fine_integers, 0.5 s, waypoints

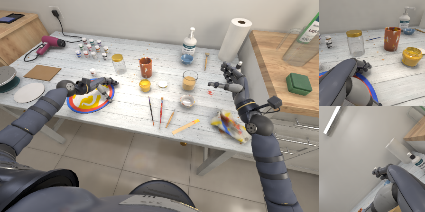R 557 -119 232, 43 90 7, 89 -43 12, 96, tips 15 -12 123, 21 106 124, 4 106 125, -13 107 122, -28 104 102. L 562 366 18, 15 -58 -80, -99 -9 -12, 96, tips 15 13 123, 21 -106 124, 4 -106 125, -12 -107 121, -27 -103 103. Camera 121 15 578, 57 12 -81, 21 -98 0
55747,-11940,23220,-14273,-10347,-16605,9600,1492,-1201,12307,2112,10563,12425,393,10632,12533,-1256,10666,12163,-2815,10435,10223,56197,36593,1803,19657,-18560,7547,9600,1526,1267,12287,2095,-10576,12395,369,-10613,12518,-1228,-10678,12133,-2742,-10284,10304

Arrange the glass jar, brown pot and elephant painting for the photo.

55765,-11910,23225,-14281,-10347,-16605,9600,1492,-1200,12307,2113,10562,12425,393,10631,12533,-1256,10666,12164,-2815,10434,10224,55301,45731,1600,19650,-18551,7490,9600,1378,1218,12313,2087,-10608,12470,373,-10629,12517,-1407,-10573,12226,-2781,-10471,10182
